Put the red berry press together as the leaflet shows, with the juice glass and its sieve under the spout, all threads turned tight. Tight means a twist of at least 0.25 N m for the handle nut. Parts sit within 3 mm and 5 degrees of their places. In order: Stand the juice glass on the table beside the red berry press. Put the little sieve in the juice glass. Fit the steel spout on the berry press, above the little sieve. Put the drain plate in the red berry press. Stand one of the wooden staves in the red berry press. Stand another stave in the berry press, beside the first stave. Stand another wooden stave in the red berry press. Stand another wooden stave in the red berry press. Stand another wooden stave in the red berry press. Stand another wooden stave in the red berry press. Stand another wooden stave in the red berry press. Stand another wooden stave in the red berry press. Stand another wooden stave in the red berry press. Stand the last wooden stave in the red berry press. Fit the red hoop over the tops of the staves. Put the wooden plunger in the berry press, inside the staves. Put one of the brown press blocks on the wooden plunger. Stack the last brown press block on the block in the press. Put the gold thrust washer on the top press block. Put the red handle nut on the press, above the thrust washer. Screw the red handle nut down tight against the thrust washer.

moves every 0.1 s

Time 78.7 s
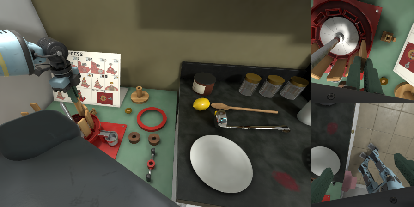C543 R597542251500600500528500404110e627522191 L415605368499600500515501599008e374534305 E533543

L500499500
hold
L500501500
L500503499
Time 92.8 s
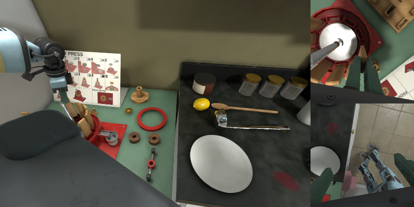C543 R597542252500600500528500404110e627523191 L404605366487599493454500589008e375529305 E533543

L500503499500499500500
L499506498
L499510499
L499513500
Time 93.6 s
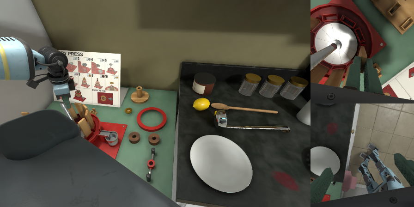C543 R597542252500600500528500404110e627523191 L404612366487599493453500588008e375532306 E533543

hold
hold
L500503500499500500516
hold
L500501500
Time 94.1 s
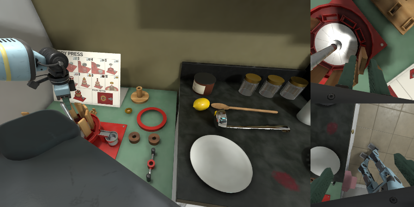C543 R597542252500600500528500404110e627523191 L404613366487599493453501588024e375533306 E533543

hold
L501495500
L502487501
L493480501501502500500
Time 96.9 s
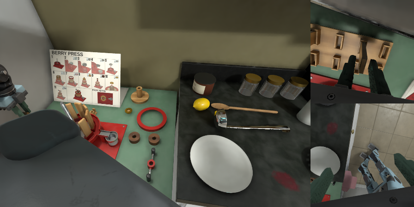C543 R597542252500600500528500404110e627523191 L350626367500600500505500600024e371537301 E533543

L500500500
hold
hold
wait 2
L500487500
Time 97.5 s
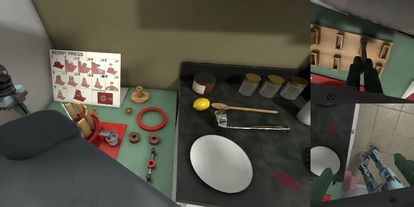C543 R597542252500600500528500404110e627523191 L350626367500600500505500600008e371537301 E533543

L503475499500501500500
L514469492500506500500
L529472484500512500500e495469478
L538475479500515500500e496469475
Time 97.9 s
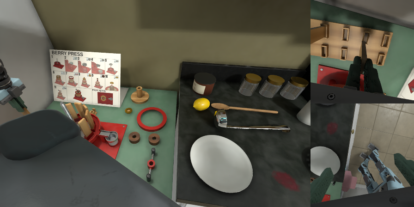C543 R597542252500600500528500404110e627523191 L356615364499600501515499599008e370526295 E533543

L541480477499516499500
L543482477499517499500
L543481477499518499500
L544481476499518499500
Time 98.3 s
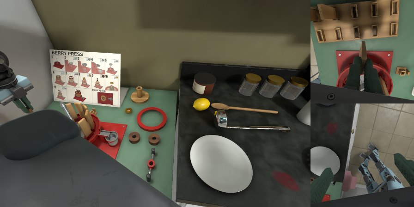C543 R597542252500600500528500404110e627523191 L374606353499600500539500592008e370514285 E533543

L544481476500518499500
L544481476500518499500
L542482477499517500500
L535485482499514500500
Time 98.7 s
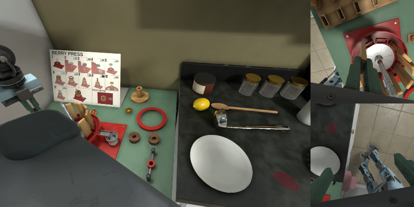C543 R597542252500600500528500404110e627523191 L393597342499600501562500578008e372505278 E533543

L526489487500511499500
L514494493500506499500
hold
L500500500
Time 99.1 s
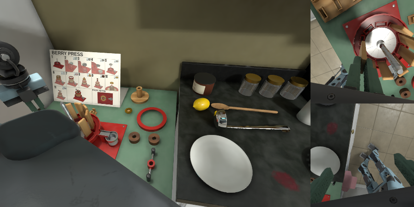C543 R597542252500600500528500404110e627523191 L400594339499600501570500571008e373504276 E533543

hold
L500502500
L500510500
L500521500
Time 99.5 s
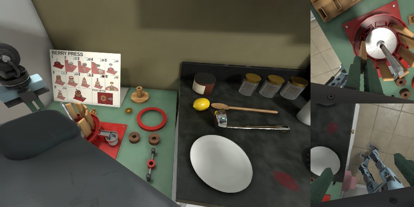C543 R597542252500600500528500404110e627523191 L400596339499600501570500571008e372504276 E533543

L499527500
L499528500
L499523500
L500518500
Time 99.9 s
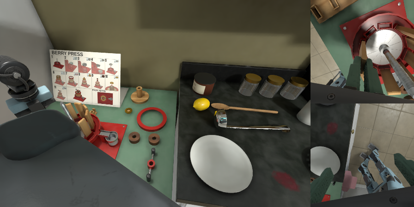C543 R597542252500600500528500404110e627523191 L400608339500600500570500571008e372508282 E533543

L500515500
L500514500
L500509500
hold
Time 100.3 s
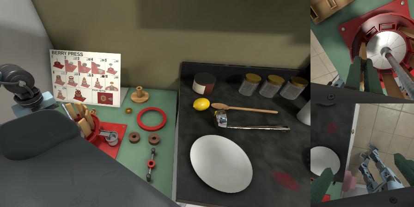C543 R597542252500600500528500404110e627523191 L400613339500600501570500572008e372510284 E533543

hold
L500502499499500500516
hold
L500501500500500500500
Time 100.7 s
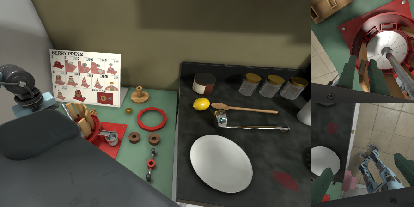C543 R597542252500600500528500404110e627523191 L400613339500600500570500572024e372511285 E533543

hold
L500495500
L500487500
L493478500500497500500
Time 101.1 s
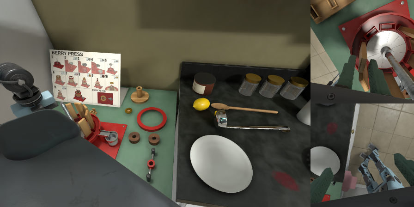C543 R597542252500600500528500404110e627523191 L400611339500600500570500572024e372509283 E533543

L480470499500492500500
L467471498500487500500
L457479498500484500500
L452492498500483500500
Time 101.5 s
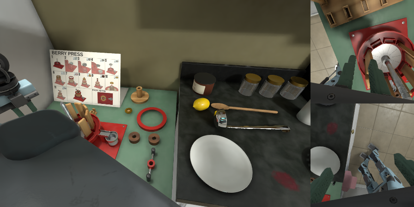C543 R597542252500600500528500404110e627523191 L386599338500600500556500583024e372504274 E533543

L450502498500482500500
L451513497499482500500
L456523497500482500500
L459529498500482500500
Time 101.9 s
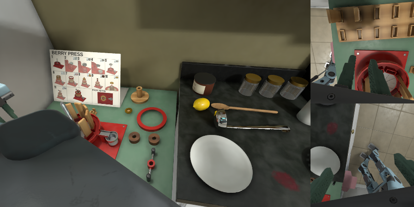C543 R597542252500600500528500404110e627523191 L366604337501600500531500595024e370507273 E533543

L460532498500483501500
L465530498500485501500
L473524498500488501500
L483514499500493501500
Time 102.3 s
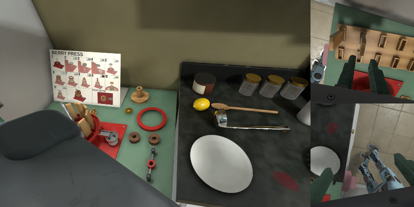C543 R597542252500600500528500404110e628523191 L351617337501600499509500600024e367515278 E533543

L493506499
L498501500500499500500
L500500500
hold
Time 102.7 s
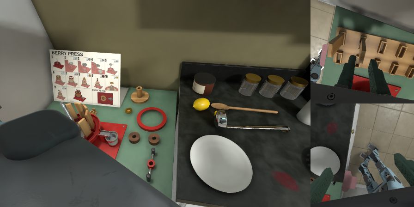C543 R597542252500600500528500404110e627523191 L349619337501600499505501600024e367517279 E533543

L500504500
L499511500501500501500
L499516500e497510503
L500517500
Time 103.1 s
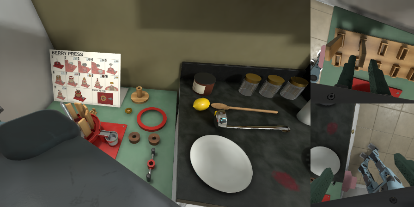C543 R597542252500600500528500404110e627523191 L348623337500600500506500600024e366519279 E533543

L500513500
hold
hold
L500500500500500500476
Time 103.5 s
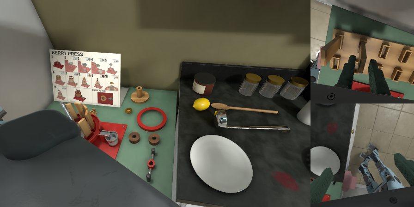C543 R597542252500600500528500404110e627523191 L348626337500600500505500600024e366521281 E533543

hold
hold
hold
hold
hold
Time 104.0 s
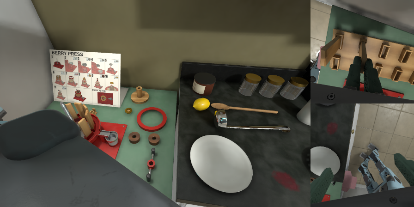C543 R597542252500600500528500404110e627523191 L348626337500600500505500600008e366521281 E533543

L500487500
L503475501500498500500
L513470505500490500500
L525471511500482500500
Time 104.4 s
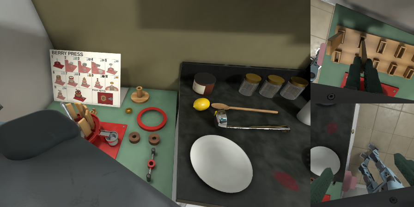C543 R597542252500600500528500404110e627523191 L351618338500600500499500600008e367515278 E533543

L533475516500477500500
L538480519500473500500
L540484519500471499500
L541487519501471499500
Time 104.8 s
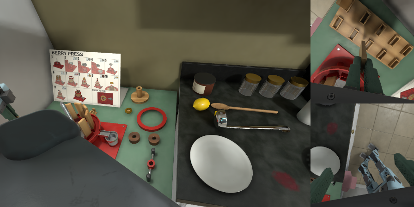C543 R597542252500600500528500404110e627523191 L367608345499600500460500592008e373507283 E533543

L542491520501471500500
L543494521500471500500
L544498521500471500500
L542500519500473500500
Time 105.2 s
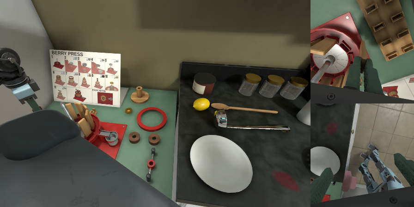C543 R597542252500600500528500404110e627523191 L386605354499600499425500566008e380503293 E533543

L534500515500478499500
L525500512501483499500
L512500506501491500500
L503500502
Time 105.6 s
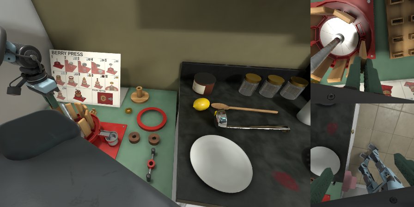C543 R597542252500600500528500404110e627523191 L397605358499600499411500545008e384503299 E533543

hold
L500500500
L500501499
L500508499
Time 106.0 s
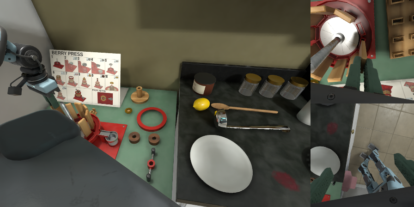C543 R597542252500600500528500404110e627523191 L397606358499600500411500545008e384503299 E533543

L499515499500499500500
L499518499
L500516500
L500510500
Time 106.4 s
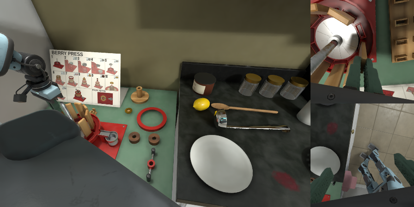C543 R597542251500600500528500404110e627523191 L397613358500600500410500544008e383506302 E533543

hold
hold
hold
L500502500500500500516
hold
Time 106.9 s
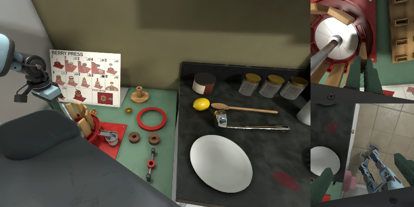C543 R597542252500600500528500404110e627523191 L397613358499600500410500544012e383507302 E533543

hold
hold
L500498500
L500491500
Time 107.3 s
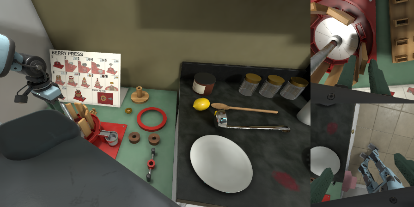C543 R597542251500600500528500404110e627523191 L397613358499600500410500544024e383507302 E533543

L498483498500502500500
L488479491500508500500
L477478482499515500500
L469484476499520499500
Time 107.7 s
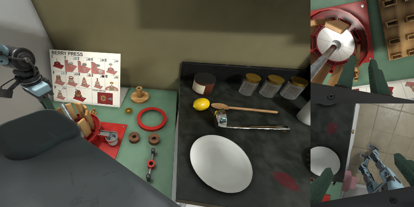C543 R597542252500600500528500404110e627523191 L392605354499600500416500555024e382502295 E533543

L465491473500523500500
L462497471500524500500
L462501470499524500500
L463507471499524500500
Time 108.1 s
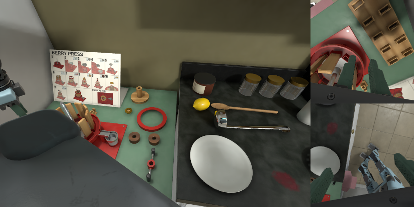C543 R597542252500600500528500404110e627523191 L376603342500600500441500581024e376501281 E533543

L464512472500525500500
L466517474500525500500
L466521474499525500500
L467523475499524500500
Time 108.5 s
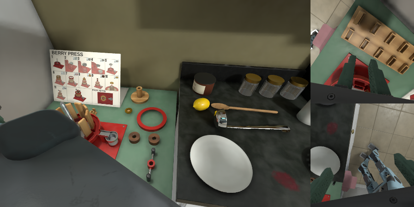C543 R597542252500600500528500404110e627523191 L360610330500600500475500597024e370506271 E533543

L469523476500523500500
L475518480500519501500
L482513485500514501500
L491507493500507500500
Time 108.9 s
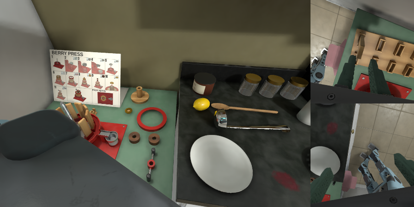C543 R597542252500600500528500404110e627523191 L349618322500600500504500600024e366512266 E533543

L497502499
hold
hold
L499507499500500501500
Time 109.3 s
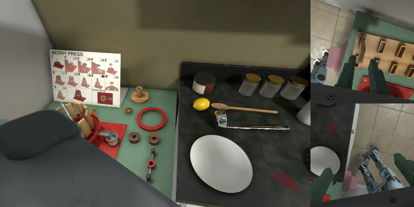C543 R597542252500600500528500404110e627523191 L348619321500600500505500600024e366513266 E533543

L498515499
L499517499499500500500
L500515500
L499509500
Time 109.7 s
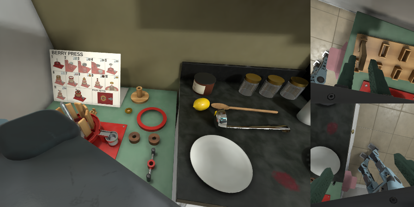C543 R597542252500600500528500404110e627523191 L347625321500600499506501600024e365516269 E533543

L500503500
hold
L500500500500500500476
hold
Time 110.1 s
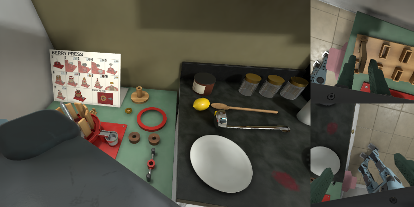C543 R597542252500600500528500404110e627523191 L347626321500600499506501600017e365517269 E533543

L500500500
hold
hold
hold
L500487500e501495492
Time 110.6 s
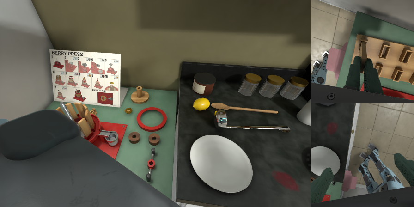C543 R597542252500600500528500404110e627523191 L347626321500600499506501600008e365517269 E533543

L501475501500498500500e503488487
L509472505500490500500
L518475510500481500500
L525480514500473500500
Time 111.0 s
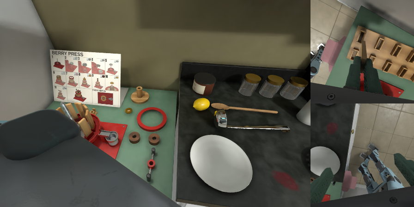C543 R597543252500600500528500404110e627523191 L353614324499600499485500599008e368510267 E533543

L528484516500469500500
L528486517500468500500
L528487517501468500500
L529489518501468500500
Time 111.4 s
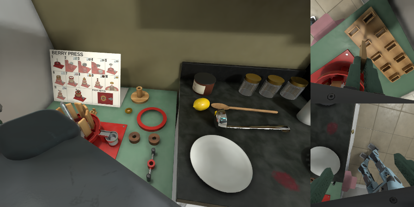C543 R597542252500600500528500404110e627523191 L365608331499600499441500580008e373502274 E533543

L530491517500468500500
L530494518500467500500
L530496518501467500500
L531498518501468499500
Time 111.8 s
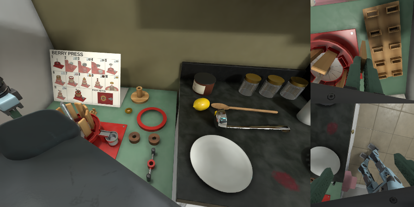C543 R597542252500600500528500404110e627523191 L379605339500600499409500542008e381496284 E533543

L531499518501468499500
L531500518500468500500
L529500517500470500500
L525500514501475500500
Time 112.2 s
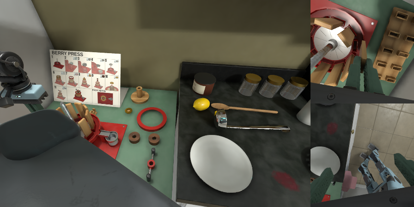C543 R597543252500600500528500404110e627523191 L392605346500600499400500497008e389493294 E533543

L518499510501481500500e511498511
L509499506500490499500e504501505
L503500502500497499500e500501502
hold
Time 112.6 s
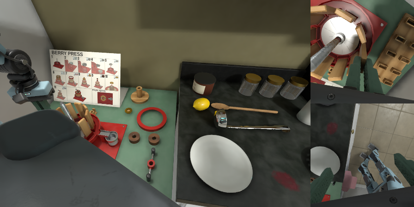C543 R597542252500600500528500404110e628523191 L396605348501600499401501484008e393492298 E533543

hold
L499504499
L499506498
L500510498
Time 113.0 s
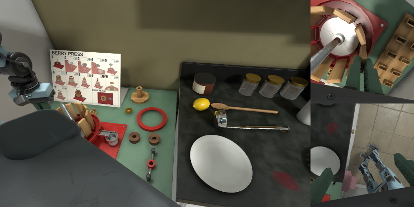C543 R597543252500600500528500404110e627523191 L396607348501600500401501484008e392493298 E533543

L500513499
L500515500
L500514500
L500508500
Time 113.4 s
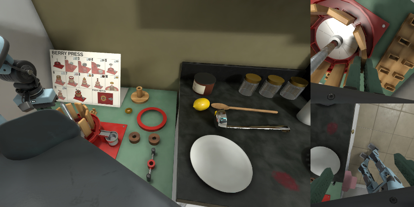C543 R597543252500600500528500404110e627523191 L396613348501600500401501484008e392496302 E533543

hold
hold
hold
L500502499500500500516
hold
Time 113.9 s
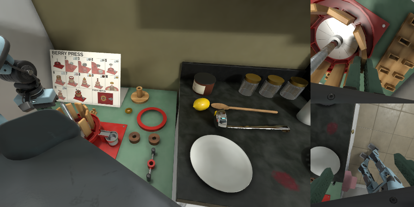C543 R597543252500600500528500404110e627523191 L396613348501600500401501484015e392496302 E533543

hold
hold
L500498500
L500492501
